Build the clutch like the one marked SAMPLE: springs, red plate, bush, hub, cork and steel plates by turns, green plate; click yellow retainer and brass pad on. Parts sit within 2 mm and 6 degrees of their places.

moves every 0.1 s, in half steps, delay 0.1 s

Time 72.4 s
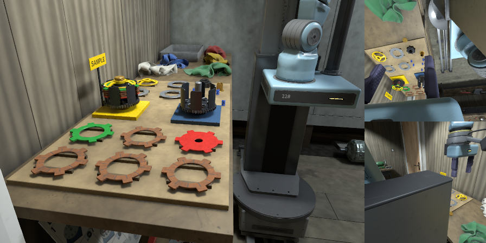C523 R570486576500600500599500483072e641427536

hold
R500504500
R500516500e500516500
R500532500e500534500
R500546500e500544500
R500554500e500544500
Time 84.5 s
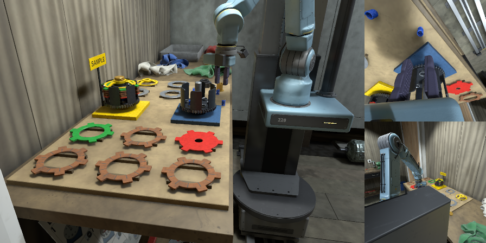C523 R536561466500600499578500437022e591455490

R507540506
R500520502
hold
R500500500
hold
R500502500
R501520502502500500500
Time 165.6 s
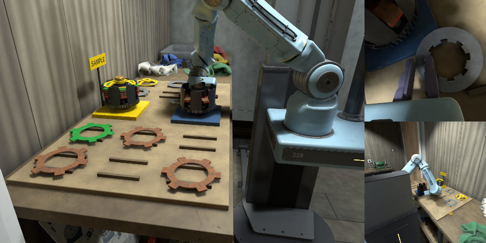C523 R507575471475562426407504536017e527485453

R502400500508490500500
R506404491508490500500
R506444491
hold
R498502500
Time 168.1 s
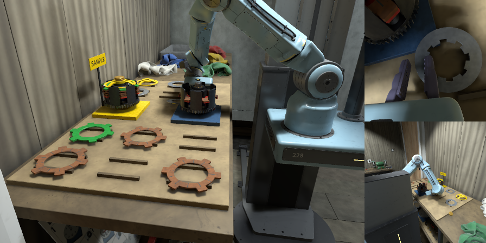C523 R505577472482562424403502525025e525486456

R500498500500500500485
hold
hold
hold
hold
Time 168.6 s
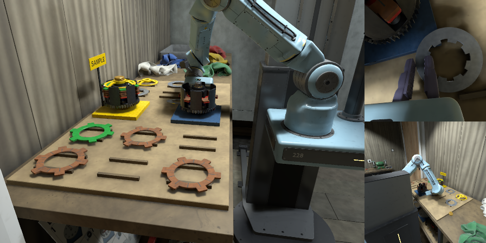C523 R505577472481562424403502525017e526486456

hold
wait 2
R500494500
R500486500
R500482500
R500484500
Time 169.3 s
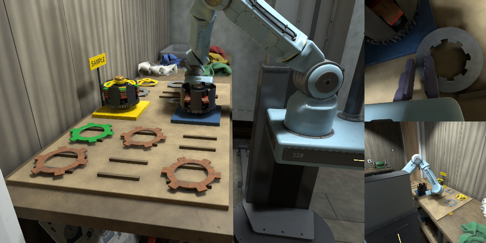C523 R505576472481562424403502525016e526485455

R500490500
hold
hold
R500482502
R500462500502498500500
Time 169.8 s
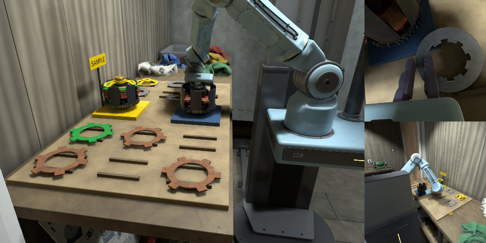C523 R505574472482562424403502525016e528484455

R502440499506498501500e535462476
R503430495508496500500
R508426484508496500500
R515432473506496500500
R523446458506496500500
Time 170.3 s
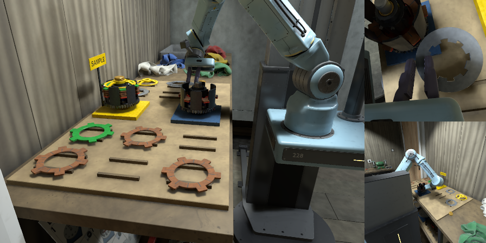C523 R506558470483566427403501523016e538473449

R528460445508496500500
R537474429508496500500
R542484422508494500500
R539490427508496500500
R531498442506496500500e550482457
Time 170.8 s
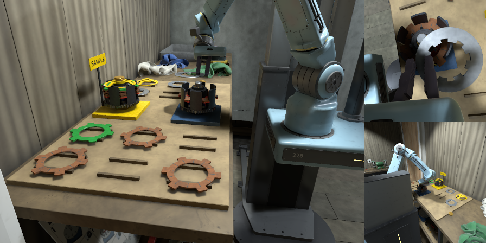C523 R515548454486572432402499519016e556461435

R521510458504496499500
R513522472504498501500
R508526485502498500500
R503524495
R500516500502500499500
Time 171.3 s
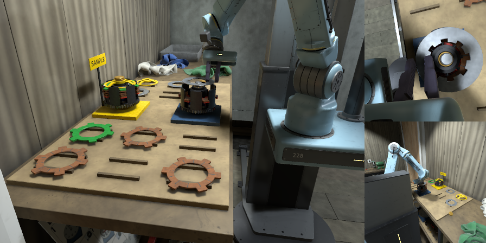C523 R520552444488575435401498516016e562460427

hold
hold
hold
R500500500
R498504500
R498510500
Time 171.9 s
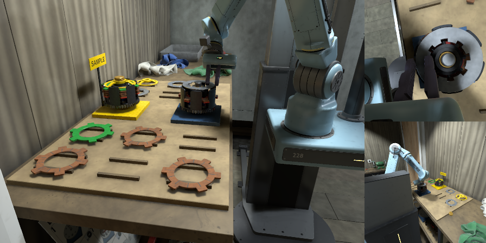C523 R520554444488575435401499516016e560461426

R498514500
hold
hold
R502500500
hold
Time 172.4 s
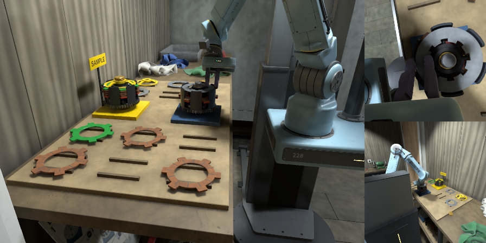C523 R520556444488575435401499516016e558462426

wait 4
R500500500500500500510
R500500500500500500504
hold
hold
hold
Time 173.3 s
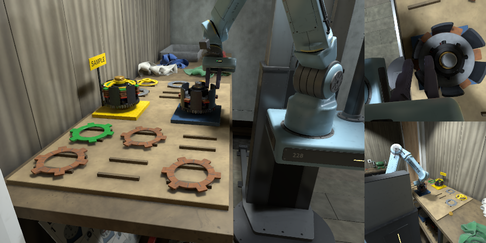C523 R520556444488575435401499516020e558462426

hold
R500488500
R498474500501496502500
R497464495505486505500
R491464487511476507500
R484478473514470510500
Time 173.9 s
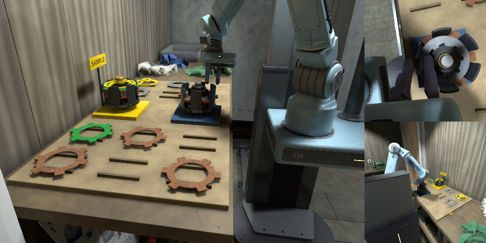C523 R520551443490576436401496512020e563460427

R477494461516468510508
R472506456518466511500
R472510456517466513500
R470510455515466512500
R472510456516468510500e496516458
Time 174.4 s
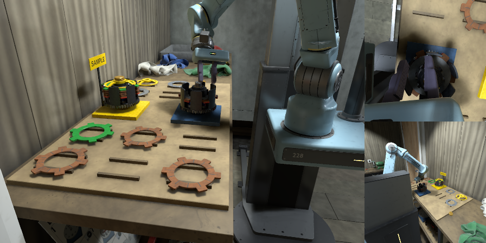C523 R514549435499584446402488484028e567460420

R472510458518468511500
R470510455517466513500
R470510457515466512500
R470510457516466510500
R470510457517466513500
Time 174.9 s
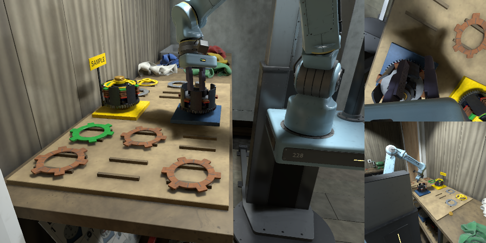C523 R506552422505592461416483449028e566464410

R472510458515468512500
R470510457515468512500
R468510457518466511500
R470510457518466511500
R471514460515466512500
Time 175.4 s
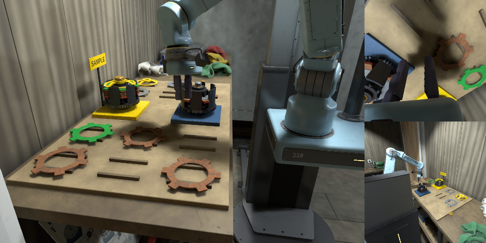C523 R497555410505597478438486423028e565469401

R472522462515468512500
R473532466517468513500e494532457
R478542472517466513500
R484546482516468510500
R491544494514472510500
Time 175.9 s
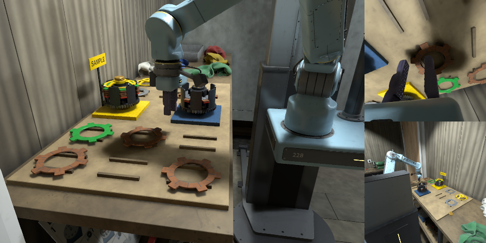C523 R490562400498600494467494406028e564476391

R497536497511480507500
R500520498505490503500
R500508502501496502500
hold
R500500500
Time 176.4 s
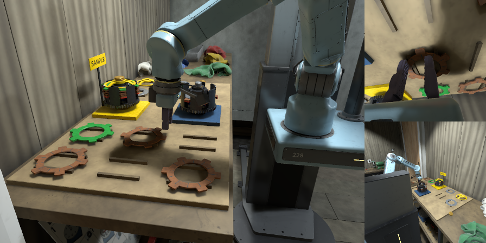C523 R489570399493600501483500402028e563480387

R500502498
R500520500
R500538500500498500500
R498542500
R498534500
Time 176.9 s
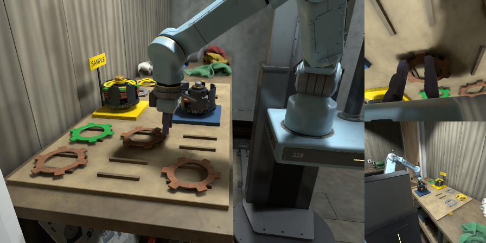C523 R489574399493600501483500401028e562482387

R500522502
hold
hold
R500498500500500500472
hold
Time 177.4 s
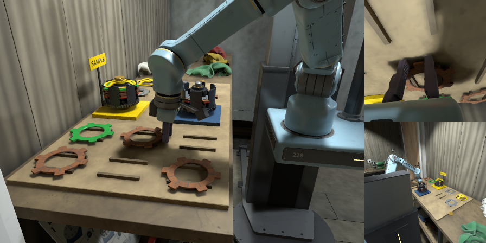C523 R489579400493600501484500401028e560484386

hold
hold
hold
hold
hold
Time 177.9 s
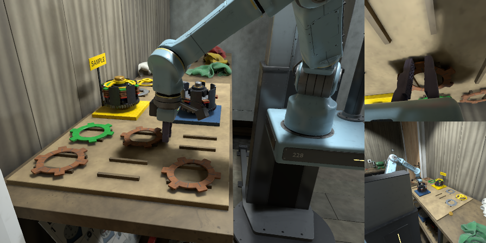C523 R489579400493600501484500401018e560484386

hold
R500478500500508500500
R501454502500518500500
R503436505500526500500e528484497
R506432508500532500500
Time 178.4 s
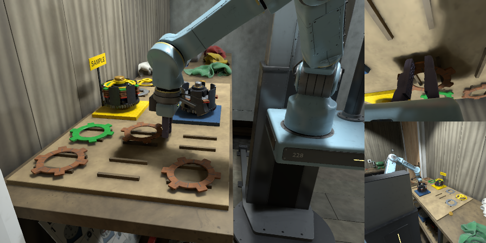C523 R489574400493600502477500403018e562482386

R515432514500536500500
R522436526500536500500
R528446536500536500500
R535454542500536500500
R544466548500536500500
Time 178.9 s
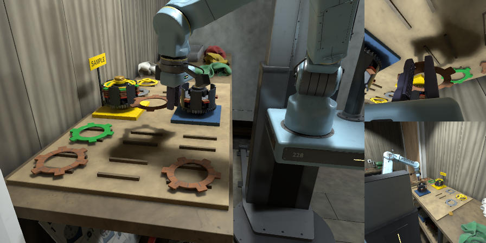C523 R493557405494600504447500415018e571476387

R546476553500536500500
R548484555500534498500e528488503
R548488555500534498500
R548490555500536500500
R546492555502536500500
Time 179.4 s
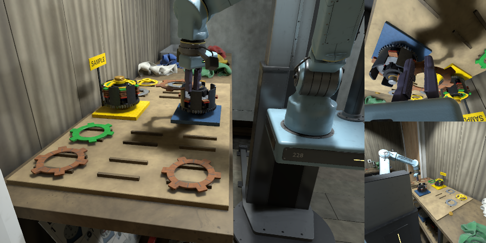C523 R506550419496600505422500437018e579471389

R540502547502532500500
R530514535500526500500
R519524521500520500500
R508526510500514498500
R501518502
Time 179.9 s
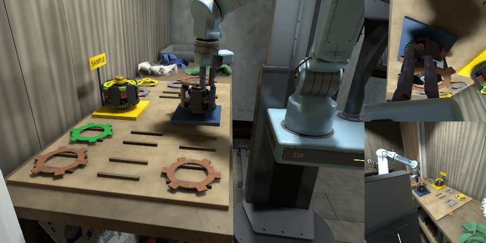C523 R515552430497600506408499461018e582471389

R500506500500502500500
hold
hold
R500502500502500500500
R499506498
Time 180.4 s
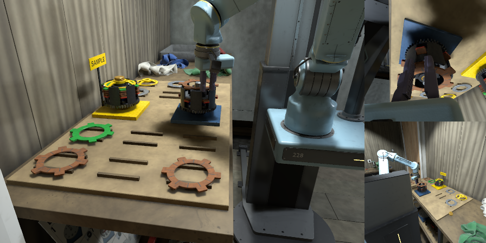C523 R515554431497600506407500464018e581472388

R499516498
R500526500
R500530500
R500528500
R500516500
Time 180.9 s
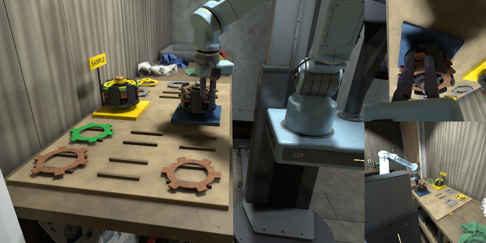C523 R515559430497600507407500464018e578474386

hold
R500500500
hold
R500500500500500500510
R500500500500500500505
